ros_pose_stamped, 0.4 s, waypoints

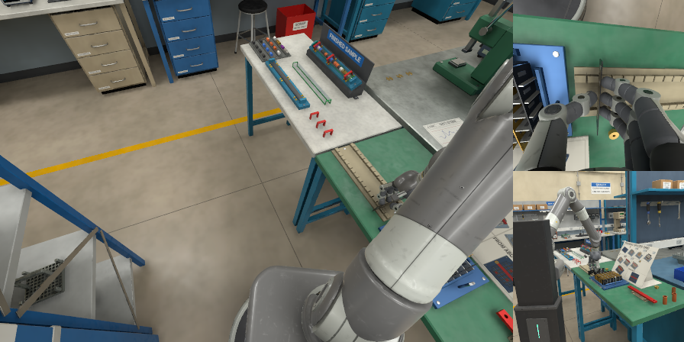R 467 -288 51, 14 7 -99, 89 44 16, 4, tips 0 -14 175, 30 13 178, 0 13 178, -30 13 178. Base. Camera 12 163 815, 58 5 -81, 9 -100 0
pose: {position: {x: 0.4672, y: -0.2884, z: 0.0508}, orientation: {x: 0.526, y: 0.846, z: 0.067, w: 0.044}}
gripper: {position: 0.0039}
thumb: {thumb_x: 0.0000, thumb_y: -0.0144, thumb_z: 0.1754}
index: {index_x: 0.0303, index_y: 0.0131, index_z: 0.1778}
middle: {middle_x: 0.0000, middle_y: 0.0128, middle_z: 0.1784}
ring: {ring_x: -0.0303, ring_y: 0.0129, ring_z: 0.1779}
base: {forward: 0.0000, left: 0.0000, turn_left: 0.000}

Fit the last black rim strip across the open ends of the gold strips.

pose: {position: {x: 0.4672, y: -0.2883, z: 0.0508}, orientation: {x: 0.526, y: 0.846, z: 0.067, w: 0.044}}
gripper: {position: 0.0000}
thumb: {thumb_x: 0.0000, thumb_y: -0.0063, thumb_z: 0.1740}
index: {index_x: 0.0303, index_y: 0.0091, index_z: 0.1778}
middle: {middle_x: 0.0000, middle_y: 0.0082, middle_z: 0.1774}
ring: {ring_x: -0.0303, ring_y: 0.0089, ring_z: 0.1773}
base: {forward: -0.0002, left: 0.0000, turn_left: 0.000}
